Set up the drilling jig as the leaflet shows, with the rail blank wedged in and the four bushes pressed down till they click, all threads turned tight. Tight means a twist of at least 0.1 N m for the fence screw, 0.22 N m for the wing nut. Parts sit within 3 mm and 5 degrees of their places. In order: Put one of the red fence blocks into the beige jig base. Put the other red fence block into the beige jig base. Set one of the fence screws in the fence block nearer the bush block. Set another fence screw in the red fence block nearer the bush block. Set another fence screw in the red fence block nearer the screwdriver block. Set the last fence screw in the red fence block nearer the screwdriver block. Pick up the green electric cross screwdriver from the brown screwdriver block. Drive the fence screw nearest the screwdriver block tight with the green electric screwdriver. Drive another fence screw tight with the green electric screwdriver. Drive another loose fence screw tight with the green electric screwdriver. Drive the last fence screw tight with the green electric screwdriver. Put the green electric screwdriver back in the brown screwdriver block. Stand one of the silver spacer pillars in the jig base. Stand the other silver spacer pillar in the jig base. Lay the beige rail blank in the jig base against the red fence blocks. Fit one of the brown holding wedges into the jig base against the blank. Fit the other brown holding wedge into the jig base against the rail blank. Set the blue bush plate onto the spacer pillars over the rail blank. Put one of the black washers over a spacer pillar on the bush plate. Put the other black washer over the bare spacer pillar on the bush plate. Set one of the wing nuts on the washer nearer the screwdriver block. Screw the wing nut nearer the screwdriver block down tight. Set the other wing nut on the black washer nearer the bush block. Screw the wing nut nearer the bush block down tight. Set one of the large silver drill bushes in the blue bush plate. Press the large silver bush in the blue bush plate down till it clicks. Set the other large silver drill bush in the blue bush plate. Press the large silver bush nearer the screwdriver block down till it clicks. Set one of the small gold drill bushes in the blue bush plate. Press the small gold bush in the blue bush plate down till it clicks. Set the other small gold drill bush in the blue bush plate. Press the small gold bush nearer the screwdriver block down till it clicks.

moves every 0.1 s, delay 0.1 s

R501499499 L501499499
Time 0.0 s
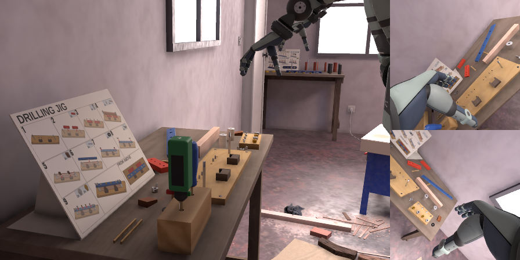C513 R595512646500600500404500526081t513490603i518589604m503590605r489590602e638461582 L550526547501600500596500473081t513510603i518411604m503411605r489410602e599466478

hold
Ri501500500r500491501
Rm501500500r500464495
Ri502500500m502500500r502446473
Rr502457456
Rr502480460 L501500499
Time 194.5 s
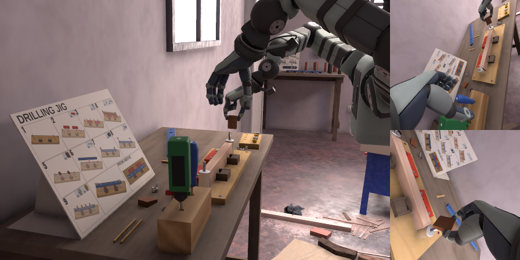C513 R533567593488598514401489491014t512520604i513557605m505537552r492536546e607500635 L523534471499600500569501428066t513500605i517421605m503421605r489421602e583505410

R496497465509483503500
R496498465509483504500
R496499466508484505500
R496499467507484505500
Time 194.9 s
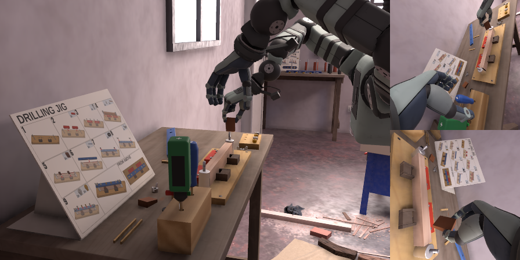C513 R530566578478595523407487465014t512520604i513557605m505537552r492536546e600496629 L523534470499600500569501428066t513500605i517421605m503421605r489421602e583505410

R496500467507483506500e483502485
R496501467507483506500e483505486
R496502468507484506500e484505486
R496503467506484507500e485506487
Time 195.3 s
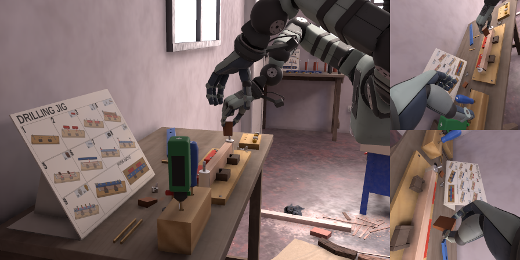C513 R527567564465590526420485442014t512520604i513557605m505537552r492536546e593496622 L523534471499600500569501428066t513500605i517421605m503421605r489421602e583505410

R497504468506483508500e486508489
R497506469505483508500e486511490
R497508470504484508500e486515492
R497511470504484508500e486519493
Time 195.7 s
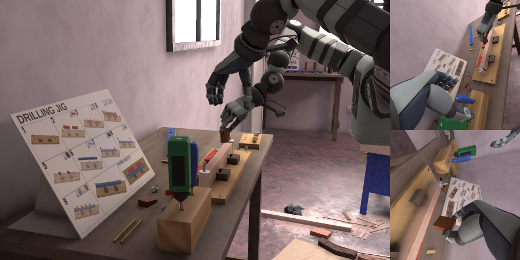C513 R524569549449583523438484423014t512520604i513557605m505537552r492536546e586499616 L523534470499600500569501428066t513500605i517421605m503421605r489421602e583504410

R497514472504484509500
R498518475503484509500
R499521482502485508500
R501521489502487507500
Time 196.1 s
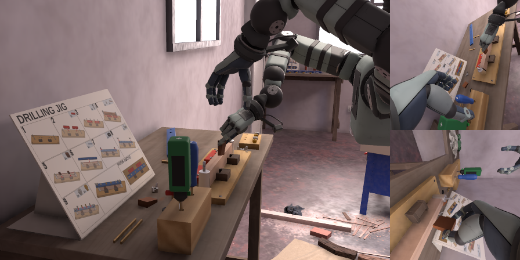C513 R522576537435575514460482410014t512520604i513557605m505537552r492536546e581508614 L523534470499600500569501428066t513500605i517421605m503421605r489421602e583505410

R501518495501490506500
R501514498500493504500
R502507500
R501502500500499501500
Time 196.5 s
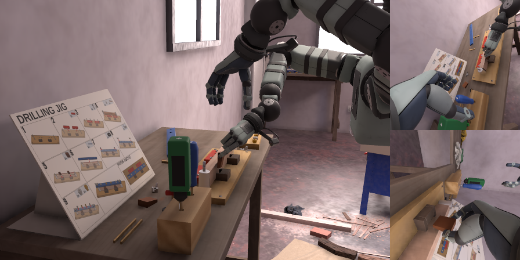C513 R522583535429570506474481405014t512520604i513557605m505537552r492536546e579517616 L523534471499600500569501428066t513500605i517421605m503421605r489421602e583505410

hold
hold
R502499501
hold
hold
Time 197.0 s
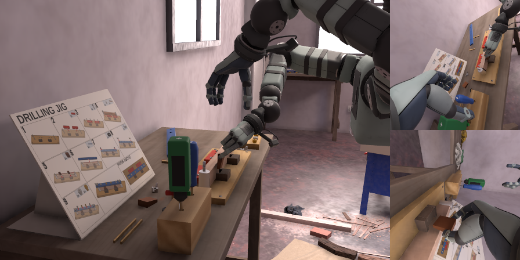C513 R522583534428569506474481405014t512520604i513557605m505537552r492536546e579517616 L523534470499600500569501428066t513500605i517421605m503421605r489421602e583505410

hold
R500499501500501500500
R498500501500502499500
R498502501499502498500
R500503501t503517495
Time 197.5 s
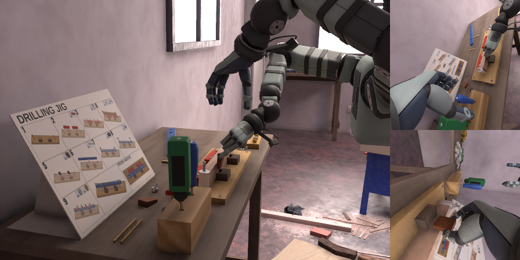C513 R521583535429570507473482406014t512520604i513557605m505537552r492536546e579517615 L523534471499600500569501428066t513500605i517421605m503421605r489421602e583505410

R501503501500500500500
R501503501
R502503502
R502501503
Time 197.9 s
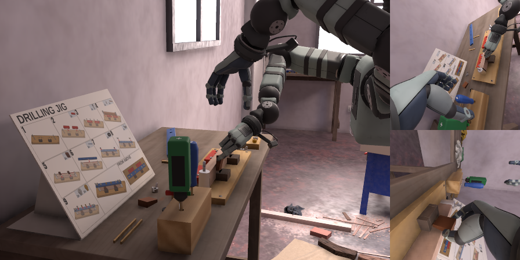C513 R521585535430571507472481406014t514520604i513557605m505537552r492536546e578518615 L523534471499600500569501428066t513500605i517421605m503421605r489421602e583505410

R502500504
R502500503501500500500
R501501500503500499500
R500503498505500498500t500516496e496497493
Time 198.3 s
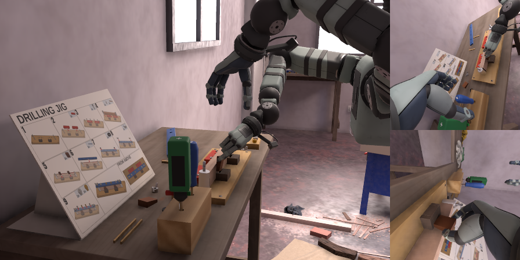C513 R521586536430571508472482406014t514521604i513558605m505537552r492536546e579518616 L523534471499600500569501428066t513500605i517421605m503421605r489421602e583505410

R500504498507500498500
R500504498507500498500
R500504497507500498500
R500504497507500499500
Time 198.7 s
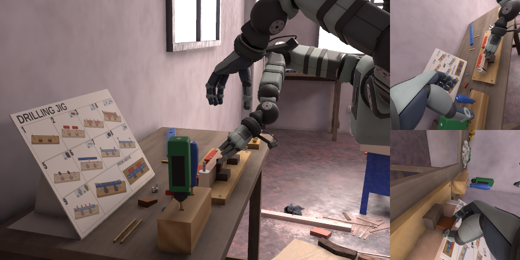C513 R521587535432572514472491405014t513521604i513558605m505537552r492536546e576516611 L523534470499600500569501428066t513500605i517421605m503421605r489421602e583505410

R500504498506500499500
R501504499504500499500
R501504499
R501505500
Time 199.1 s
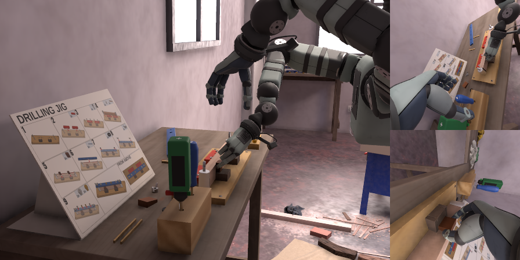C513 R520590534433572520471500404014t513520604i513557605m505537552r492536546e574514606 L523534470499600500569501428066t513500605i517421605m503421605r489421602e583505410

R501505501
R501504501
hold
hold
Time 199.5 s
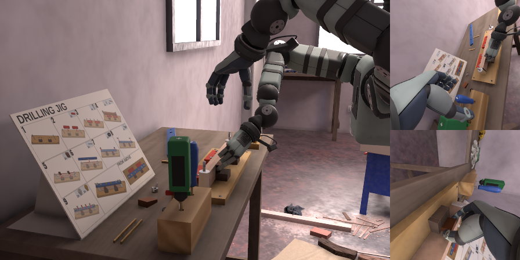C513 R520591533433571520471500404014t512520604i513557605m505537552r492536546e574515605 L523534471499600500569501428066t513500605i517421605m503421605r489421602e583504410

hold
R501500501500500500500
hold
L501499501
R501500501
Rt502511497i501489497
R501502501t500503500i500497500
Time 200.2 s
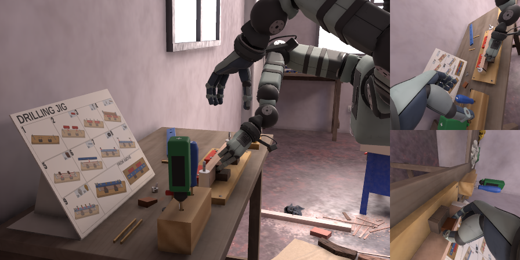C513 R520591533433571520471500404014t512520604i513557605m505537552r492536546e574515605 L523534471499600500569501428066t513500605i517421605m503421605r489421602e583504410

Rt500499500i500501500
R501502501
Rt501499500i501501500
hold
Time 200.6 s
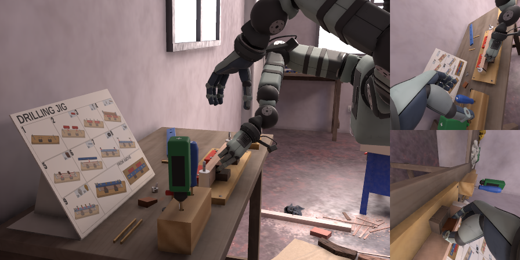C513 R520592533433571520471500404017t511518604i513559605m505537552r492536546e574516605 L523534471499600500569501428066t513500605i517421605m503421605r489421602e583504410

Rt500497500i500503500
Rt500494500i500507500m500499504r500499503
Rm500499506r500499504
Rt501497500i500504500m500499507r500500506
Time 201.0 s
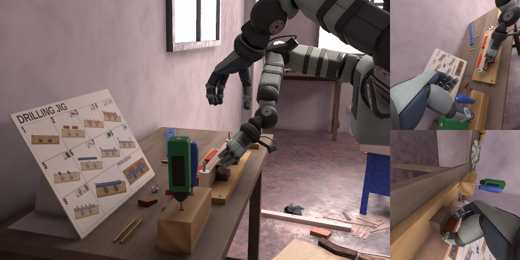C513 R520592533433571520471500404023t512515605i513564605m505537554r492535548e574516605 L523534471499600500569501428066t513500605i517421605m503421605r489421602e583504410

Rm500500505r500499505
Rm500500504r500499504
Rr500499503
hold
R501497501
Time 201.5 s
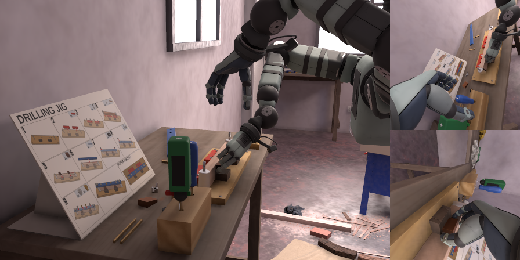C513 R520592533433571520471500404026t512513604i513566605m505536562r492534554e574516605 L523534471499600500569501428066t513500605i517421605m503421605r489421602e583504410

R501490501
R501484501
R501483500
R502486500
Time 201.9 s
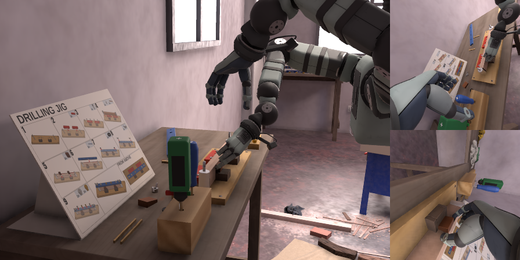C513 R520588534433571520471500404026t513513604i513566605m505536562r492534555e574513606 L523534471499600500569501428066t513500605i517421605m503421605r489421602e583504410

R502493501
hold
hold
hold
hold
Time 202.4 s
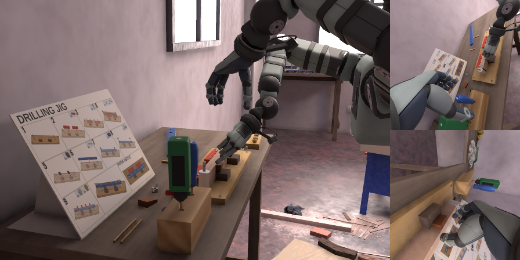C513 R520585534433572520471500404026t513513604i513566605m505536562r492534555e575510606 L523534471499600500569501428066t513500605i517421605m503421605r489421602e583504410

hold
Lt499501500i499498500m500507499r500502500
Lt500505500i498494500m501523491r500517496
Lt500508499i496492499m501538473r501538481
Lt500509499i496493499m502533461r502541461
Lm501518468r502526459
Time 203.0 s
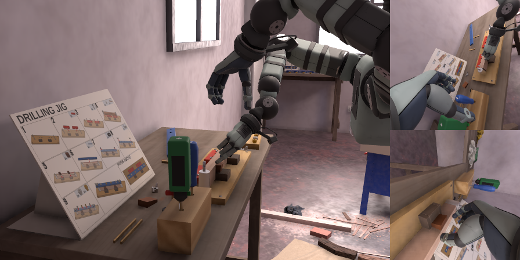C513 R520585534433571520471500404026t513513604i513566605m505536562r492534555e575510606 L523534471499600500569501428062t513505604i515415605m504446595r490441597e583504410

hold
hold
Lm500500498r500500496
R502496503500501499500 L501498503500500499500t500494502i500502501
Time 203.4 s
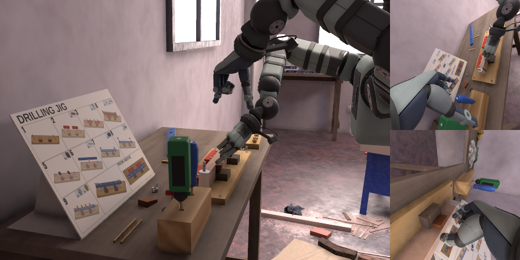C513 R520585534433571520471500404026t513513604i513566605m505536562r492534555e575510606 L523534471499600500569501428060t513510603i513411604m505463563r491467557e583504410

R505489510499504497500 L501495510503499497500t500490501i500505501
R510482520498507495500 L502493519505498495500t500488501i500508501e491493507
R515476529497510493500e517480519 L503494530508497493500t500488500i500510501e488493509
R518474536497512491500e522478523 L502499538510496491500t500491500i500510500e487493510
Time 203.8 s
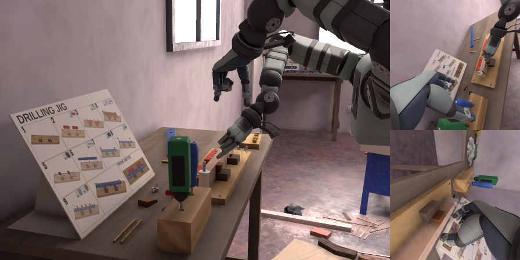C513 R522581538437575523466500406026t513513604i513566605m505536562r492534555e578506608 L523532475504600504570500429048t512501605i513417605m505463562r491467555e582502411

R519473540496513491500 L502503543511496490500t500496500i500505500
R519473541496514491500 L501506543512496490500t500497500i500504500
R520473542495514491500 L501508541512496491500
R520473542495514491500 L502510536511496492500t501488499i501512500m500500499r500499499
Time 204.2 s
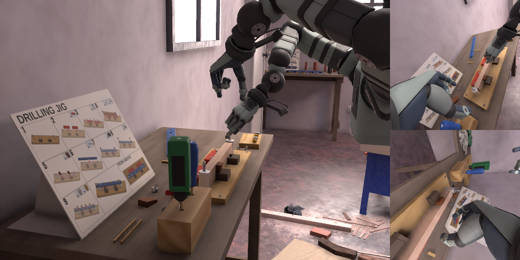C513 R531570554453583528449500414026t513513604i513566605m505536562r492534555e589496619 L524533493518596520574500433036t512493605i513426605m505463562r491467555e576500416

R520474542494514492500e539492528 L502512528510497493500t500500499i500501500m500501500r500499500
R520474542494514492500e540498528 L502511519507498495500t500502500i499500500m500500501r500500501
R520475542493513492500 L501506509504498498500i499497500m500500501
R520475543493513493500
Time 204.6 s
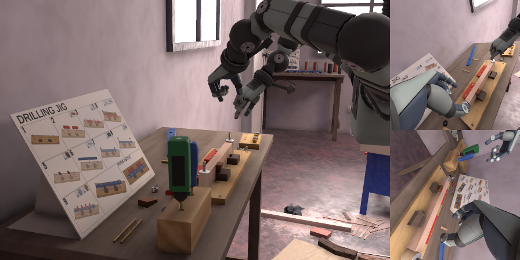C513 R540559572469591528432500427026t513513604i513566605m505536562r492534555e607492631 L524538505527590534577501436030t513490604i513430606m505464562r491466555e572501418

R521475543493514493500 L502500500500500500500
R521475543493514493500
R520476543492514494500
R519476544492514494500
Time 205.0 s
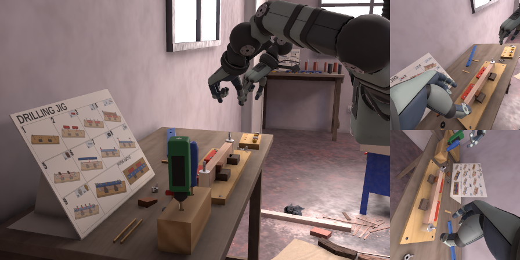C513 R550548591484596522418500442026t513513604i513566605m505536562r492534555e626495640 L525539506527590535577501437033t513492605i512430606m505463563r491466556e572502418

R520477544492514495500
R521477543492513495500
R521478542492513496500
R519482539492512497500
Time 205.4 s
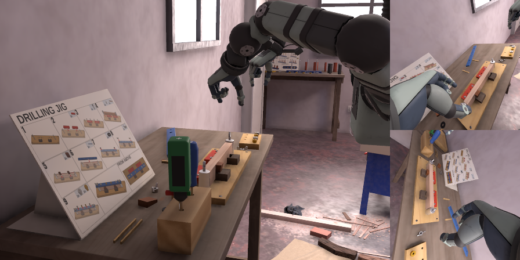C513 R559539609495599511408500460026t513513604i513566605m505536562r492534555e640501645 L525539506527590535577501437033t513492605i512430606m505463563r491466556e572502418

R516488533493510497500
R511493524496507498500
R506497511499504499500
R502498502
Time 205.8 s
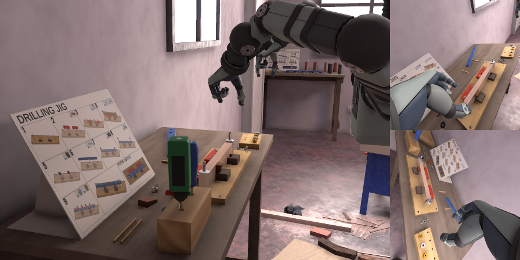C513 R566533623500600500403500474026t513513604i513566605m505536562r492534555e646506646 L525539506527590535577501437033t513492605i512430606m505463563r491466556e572502418

R501499499
R501499499500500500500 L501499499
hold
hold
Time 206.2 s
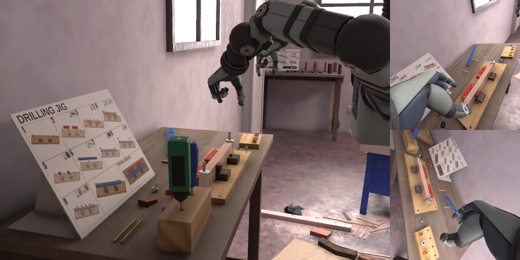C513 R566533624500600500403500475026t513513604i513566605m505536562r492534555e647506646 L525539506527590535577501437033t513492605i512430606m505463563r491466556e572502418

L501499500
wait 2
L501499499
B502503500
B508511500
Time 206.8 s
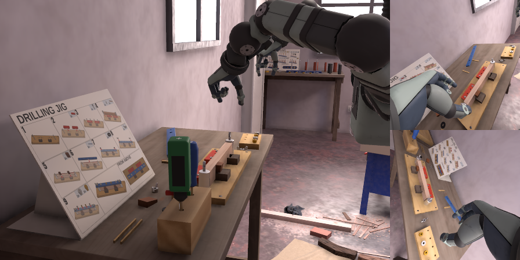C513 R566533624500600500403500475026t513513604i513566605m505536562r492534555e647506646 L525539506527590535577501437033t513492605i512430606m505463563r491466556e571502418

B515521500
B522531500
B527539500
B532545500
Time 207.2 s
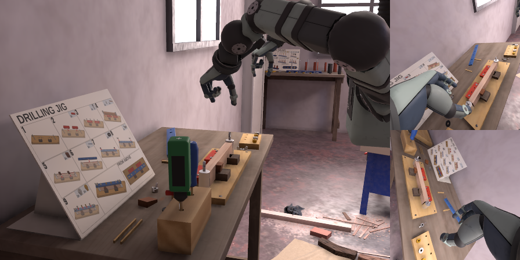C513 R559533619500600500403500475026t513513604i513566605m505536562r492534555e639506640 L518538501527590534577501437033t513492605i512430606m505463563r491466556e564502412

B535550500
B537552501
B538553501
B537552500
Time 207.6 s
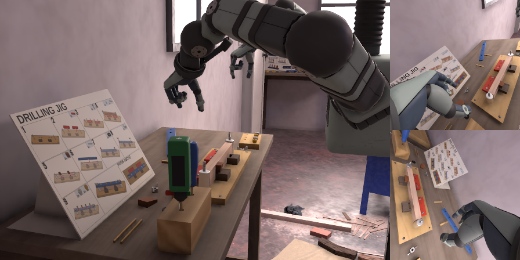C513 R541533604500600500403500475026t513513604i513566605m505536562r492534555e619506623 L500539486527590535578501437033t513492605i512430606m505463563r491466556e544502395

B534548500
B530543500
B526537500
B520529500
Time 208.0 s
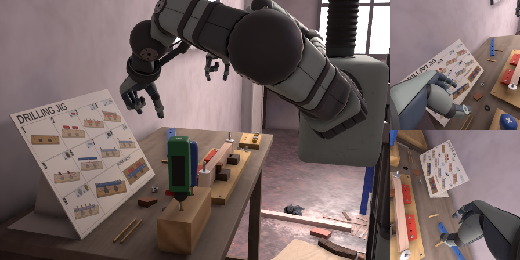C513 R518533584500600500403500475026t513513604i513566605m505536562r492534555e599506607 L476539466528590535578501437033t513492605i512430606m505463563r491466556e524502379

B514519500
B507509500
hold
hold
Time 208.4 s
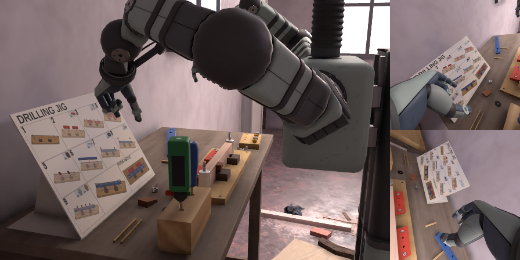C513 R509533577500600501403500475026t513513604i513566605m505536562r492534555e590507600 L467539459528590535578501437033t513492605i512430606m505463563r491466556e515502371

hold
hold
hold
L499512505502499498500
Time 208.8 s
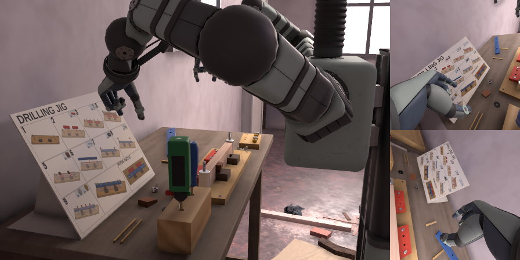C513 R510533578500600500403500475026t513513604i513566605m505536562r492534555e590506600 L469538460527590535578501437033t513492605i512430606m505463563r491466556e515502372

L501523515505499497500
L502534522507498496500
R502499500 L501541525508497495500
L501546527508497494500
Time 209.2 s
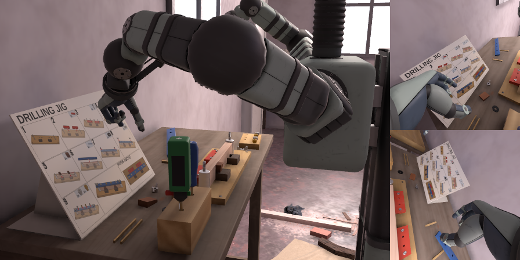C513 R510533578500600500403500475026t513513604i513566605m505536562r492534555e590506600 L468547466530586540579501438033t513492605i512430606m505463563r491466556e512505373

L501547527509497494500
L501547527510497494500
L501547527510497494500
L501548527509497495500
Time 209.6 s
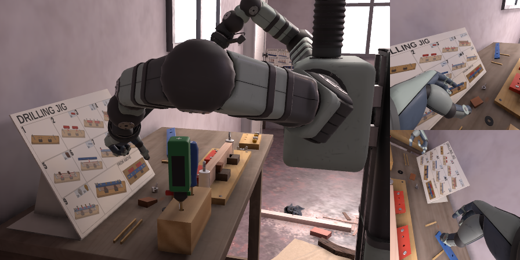C513 R510533578500600500403500475026t513513604i513566605m505536562r492534555e590506600 L469567479537577552581501442033t513492605i512430606m505463563r491466556e503512378

L501547526509497495500e477532521
L501544523509497495500e481534519
L501538519508497496500e485532518
L501529512506498498500
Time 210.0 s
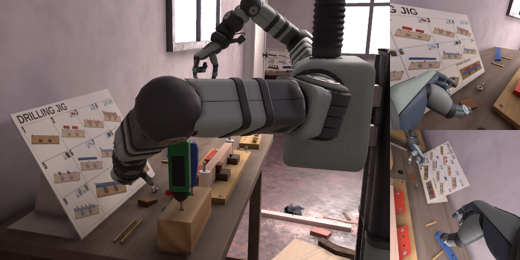C513 R510533578500600500403500475026t513513604i513566605m505536562r492534555e590506600 L469587490541566564584501445033t513492605i512430606m505463563r491466556e494525387

L501520506504499499500
L501510502
hold
hold
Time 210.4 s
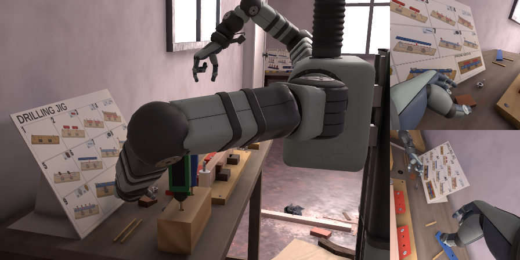C513 R510533578500600500403500475026t513513604i513566605m505536562r492534555e590506600 L469596494541560568585502447033t513492605i512430606m505463563r491466556e491532391

hold
hold
L503505499500500499500
L505511499
L505513499
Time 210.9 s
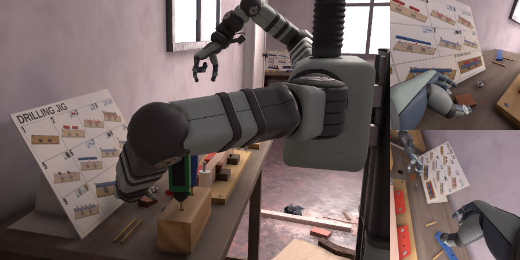C513 R510533578500600500403500475026t513513604i513566605m505536562r492534555e590506600 L469597494541560568585502447033t513492605i512430606m505463563r491466556e491533391

L503511499
L501506499
hold
hold
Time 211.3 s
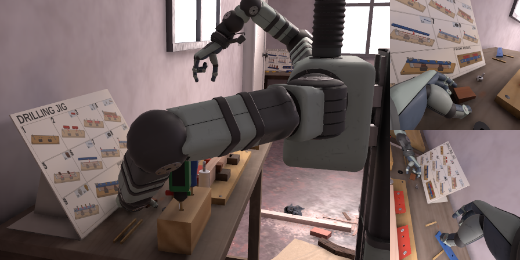C513 R510533578500600500403500475026t513513604i513566605m505536562r492534555e590506600 L471602494541560568585501447033t513492605i512430606m505463563r491466556e491535392

hold
Lt500496500i500503500
Lt500493500i500506500
Lt500490500i500509500
Lt500489500i500511500
Lt500489500
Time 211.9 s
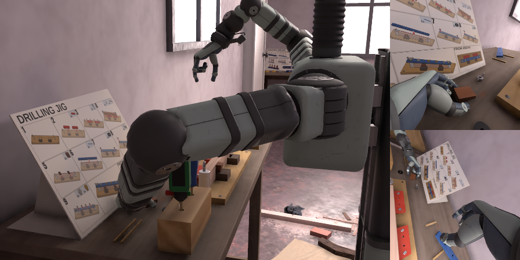C513 R510533578500600500403500475026t513513604i513566605m505536562r492534555e590506600 L471602494541560568585501447022t513485605i512436606m505463563r491466556e491535392

Lt500496499i501506499m500500499r500500499
Lt501491498i502511497m500500497r500500498
Lt501486496i502518495r500500497
Lt501484495m500500497
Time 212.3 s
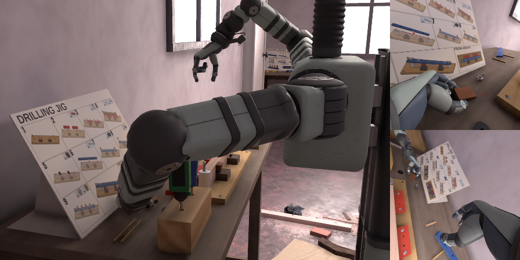C513 R510533578500600500403500475026t513513604i513566605m505536562r492534555e590506600 L471602494541560568585501447015t513480604i513442605m505463561r491466554e491535392

Lt501483495i502517495m500500497r500500498
Lr500500498
Lm500500497r500500498
Lr500500498
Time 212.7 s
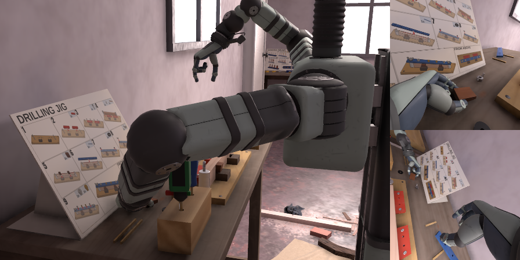C513 R510533578500600500403500475026t513513604i513566605m505536562r492534555e590506600 L471602494541560568585501447014t513480604i512443605m505463558r491466552e491535392

L501493500499501500500
L501482500497502502500m500500498r500499498
L501473501495505504500
L502469502492508507500
